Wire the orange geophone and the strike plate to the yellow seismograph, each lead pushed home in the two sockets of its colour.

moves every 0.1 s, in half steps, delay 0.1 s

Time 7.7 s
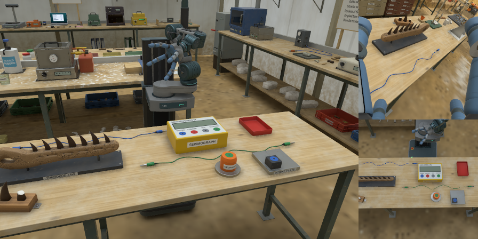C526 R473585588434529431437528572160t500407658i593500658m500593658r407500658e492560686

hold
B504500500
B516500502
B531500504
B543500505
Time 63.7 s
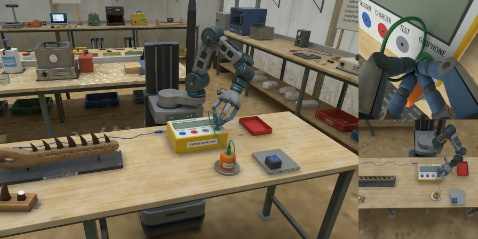C526 R549642533454580461589537472008t500482657i511500659m500509659r486500657e542553600

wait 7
R498506499
R500512500
R500518500
R500522500
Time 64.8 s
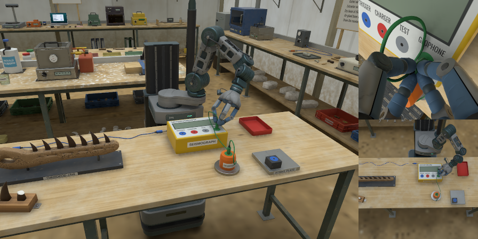C526 R549642533454580461589537472007t500483657i511500659m500509659r486500657e543553600

R500524500
R500530500
R500530500
hold
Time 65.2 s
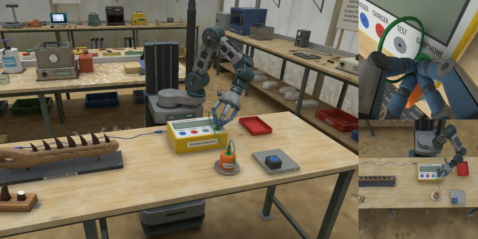C526 R549643533454579460588537471008t500482656i511500659m500509659r485500657e544553599

hold
R499520498i487500494r509500497
R501512498t500503499i492500495m500493495r506500497
R501506498t500494500i508500498m500510498r494500500
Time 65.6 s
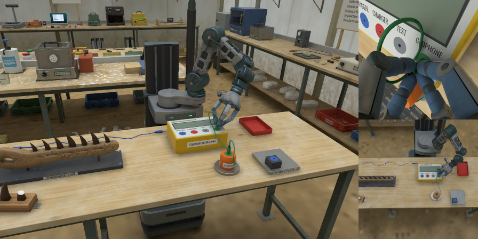C526 R549643533454579460588537471008t500482657i511500659m500509659r485500657e544553599

R501504498t500498501i509500498m500511498r495500500
R499500498t500486501i521500499m500522499r482500501
R499496498t500483501i519500500m500520500r479500501
R500494500t500484500i515500500r484500500
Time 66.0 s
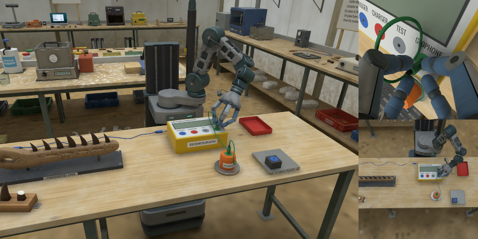C526 R549643533454580461589537472038t500470658i527500658m500527658r471500658e543553599

R503492503t500497500i504500500m500505500r497500500
R505492504t500499500i504500500m500505500r499500500
R505494504t500501500m500503500
R503496503
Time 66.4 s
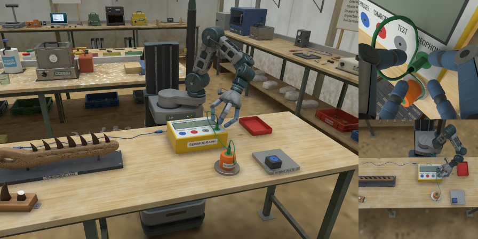C526 R550642534454580461589537472052t500464658i534500658m500535658r465500658e543553600

hold
hold
hold
R503494503t500498500i502500500m500502500r498500500
R506484508
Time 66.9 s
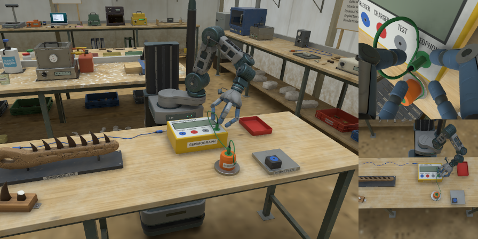C526 R550641534454580461589537472053t500464658i536500658m500536658r464500658e543553600

R506468521t500499500r499500500
R503452532
R495434551e475492547
R485422562t500505500i495500500m500495500r505500500
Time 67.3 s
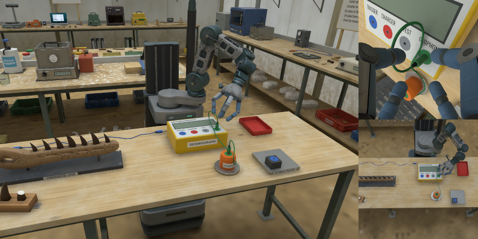C526 R551631541455580461589537473056t500463658i537500658m500538658r463500658e539551607

R467422559501500498500
R449430543504502493500t500503499i494500498m500494498r506500498e442492545
R422446516508504486500t500514495i477500491m500477491r523500491e429496541
R404462494513504479500t500501500i499500500m500499500r501500500
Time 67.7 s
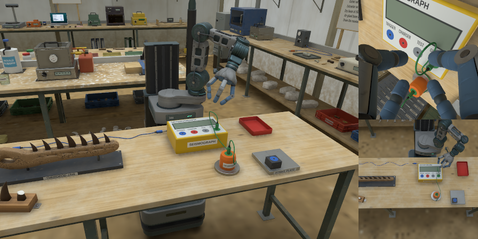C526 R541617550460584464591532473041t500469656i529500656m500529656r471500656e526550617

R383484473517506472500
R377500463521506465500
R393510468519506464500
R413514476516504469500
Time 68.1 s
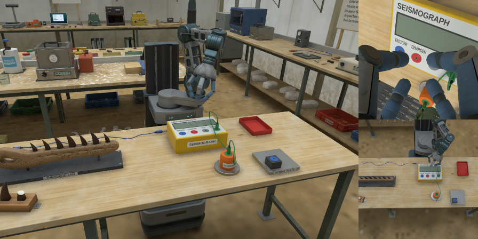C526 R518616544480595477595513473044t500468657i531500657m500531657r469500657e509554622

R424516481515504471500
R434514484513504472500
R444512485511504478500
R455510490510502482500e419522478
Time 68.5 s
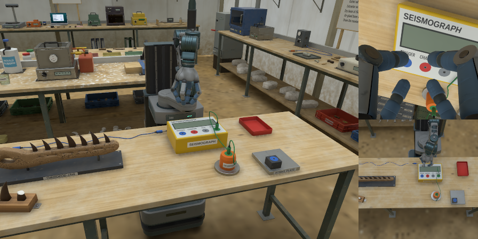C526 R505619541498599486596498471045t500468657i531500658m500532657r468500657e502561622

R460510494509502484500e399506469
R456510495508502481500e409490464
R460514494508502480500e439476459
R457518491511502476500e457466447
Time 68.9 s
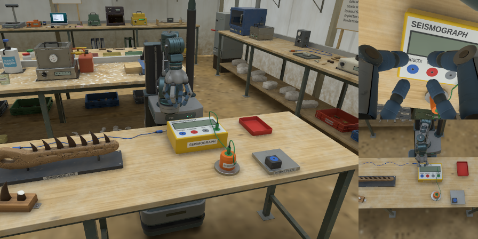C526 R496621541509599492594489469045t500468657i531500658m500532657r468500657e485560615

R428528491519504464500e452452418
R395540495525508451500
R379552505528508444500
R380558518528508444500
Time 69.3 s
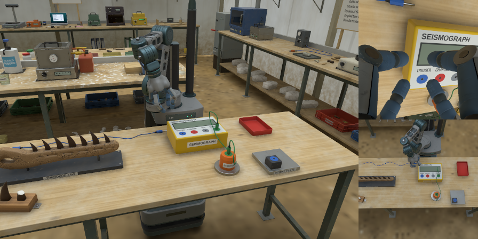C526 R477629541539592507586467462045t500468657i531500658m500532657r468500657e470551595

R387562528526508447500
R393566535525508451500
R416570537523506457500
R440570534522506463500
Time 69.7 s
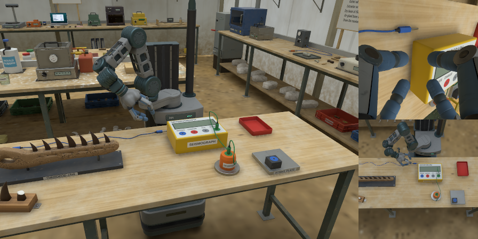C526 R456642548570569519567445449045t500468657i531500658m500532657r468500657e436555576

R470564529517504472500
R494554521512502481500
R509536513507500490500
R512520508506500495500
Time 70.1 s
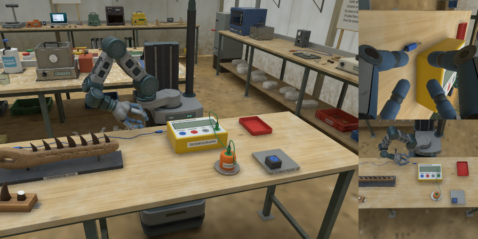C526 R453653553581553523556440443045t500468657i531500658m500532657r468500657e419565570

hold
R504502501
hold
hold
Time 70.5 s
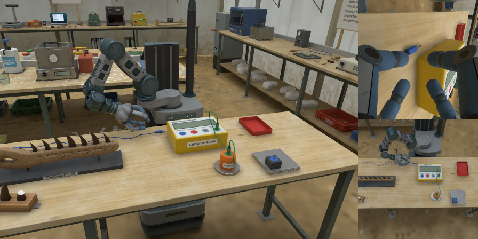C526 R455654553582553524555440442045t500468657i531500658m500532657r468500657e419565570

hold
R508504502
R518508503499500502500
R533516508
R544522513499500504500
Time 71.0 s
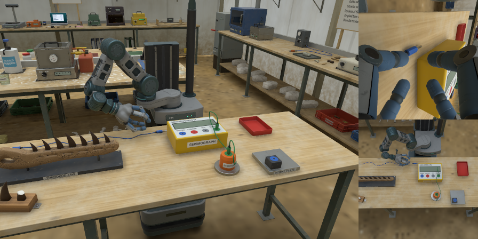C526 R457655554581553524556441442045t500468657i531500658m500532657r468500657e421564569

R550524515
R548524514499500504500
R540524512499500504500
R531522509
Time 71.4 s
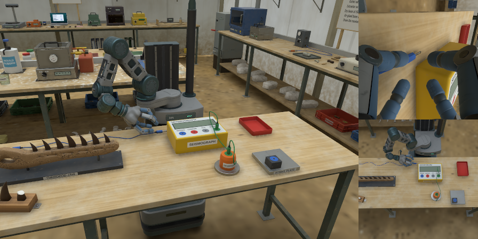C526 R467660557580555523557441442045t500468657i531500658m500532657r468500657e425562568

R523520507
R519518506
R513512504
R508508502
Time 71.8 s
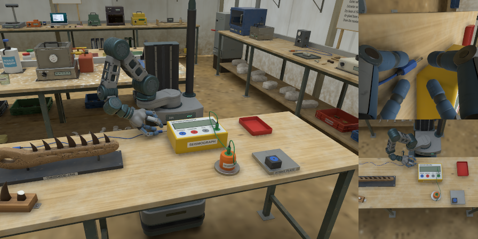C526 R472664558580556523557441443045t500468657i531500658m500532657r468500657e425564565

R504504501
hold
hold
R500504500t500504500i495500500m500495500r504500500
R499506498
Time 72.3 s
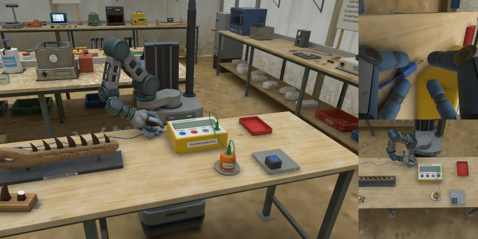C526 R473665558580556523558442443044t500469657i531500658m500532657r469500657e425564565

R499506498i495500500m500495500
R498506499t500503501i495500500m500495500r503500501
R498506499t500503501i495500500m500495500r503500501
R497506497t500503501i495500500m500495500r503500501
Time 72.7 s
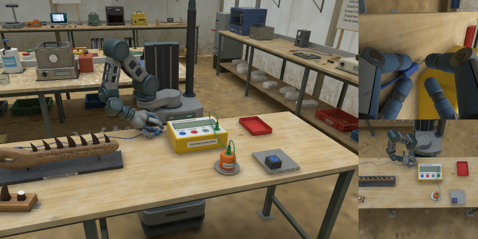C526 R472666558580556523558442443031t500475657i525500658m500526657r475500657e424564565

R499508498t500504501i495500500m500495500r504500501
R498508499t500499500i495500500m500495500r498500500
Ri495500500m500495500
Rt500498500i503500500m500502500r498500500
